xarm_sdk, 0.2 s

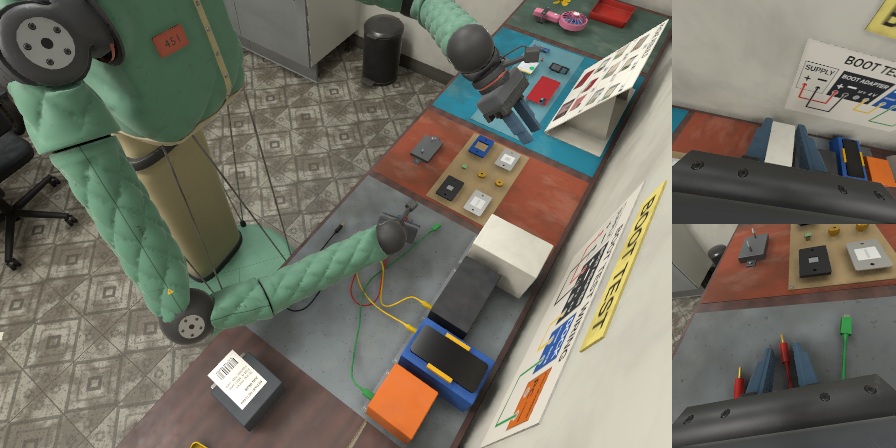R 622 192 17, -8 75 -65, 99 11 0, 26. L 825 238 439, 80 -6 -59, -8 -100 0, 32. Base. Camera 828 -510 1058, -30 47 -83, 85 52 -1
right.set_servo_cartesian([621.6, 191.7, 16.7, 179.8, -49.1, 96.4])
right.set_gripper_position(200)
left.set_servo_cartesian([825.3, 237.9, 439.0, -179.9, -53.8, -4.8])
left.set_gripper_position(251)
base.move(0.0, 0.0, 0.0)

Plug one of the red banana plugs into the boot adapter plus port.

right.set_servo_cartesian([621.6, 191.8, 16.9, 179.7, -49.1, 96.5])
right.set_gripper_position(1)
left.set_servo_cartesian([825.3, 237.7, 438.9, -179.7, -53.8, -4.9])
base.move(0.2, 0.0, 0.0)
